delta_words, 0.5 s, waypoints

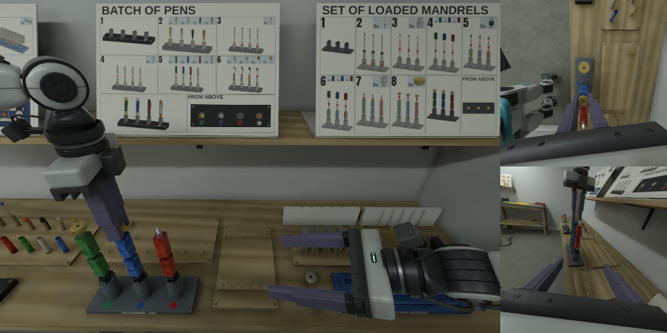R 60 367 259, -89 34 29, 31 0 95, 100. L -250 314 299, 0 100 0, -15 0 99, 23. Base. Head 4 31. Camera 1367, 0 52 86, 100 0 0

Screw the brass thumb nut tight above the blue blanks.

R right 0 L right 0 cw 66 close 12
